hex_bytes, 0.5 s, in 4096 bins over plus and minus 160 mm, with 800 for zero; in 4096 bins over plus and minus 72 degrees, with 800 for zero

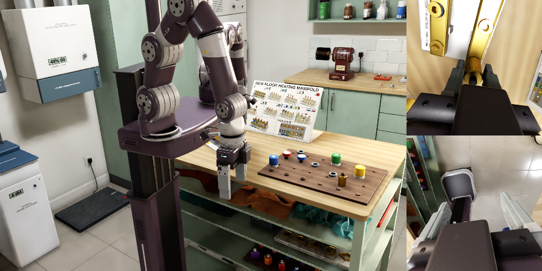R 53 490 856, 0 100 0, -48 0 -88, 94. L 156 630 1737, 0 100 1, 83 0 55, 37. Base. Camera 759, -2 37 93, 100 6 0

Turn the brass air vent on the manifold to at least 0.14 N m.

8008008008008008000008018047FF80C7FA1729C5800800800
